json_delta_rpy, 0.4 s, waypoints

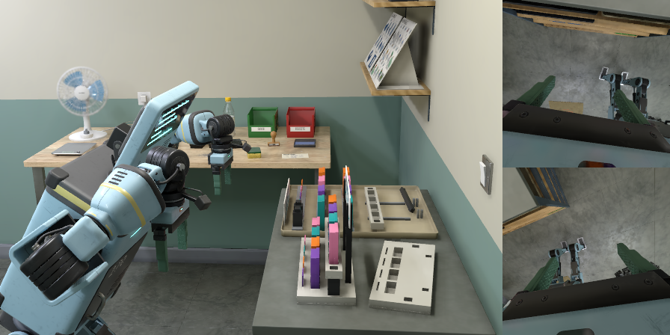R 380 -299 262, 0 -1 -100, 0 -100 1, 110. L 276 440 175, 0 0 -100, 0 -100 0, 110. Base. Camera 865 -1491 833, -24 93 -28, 97 24 -3

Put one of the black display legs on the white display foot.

{"right": {"position": {"x": 0.4, "y": -0.6, "z": -0.3}, "rotation": {"roll": 0.0, "pitch": 0.1, "yaw": 0.0}}, "left": {"position": {"x": 0.3, "y": -0.6, "z": 0.1}}, "base": {"forward": 11.3, "left": 42.3, "turn_left": -6.8}}
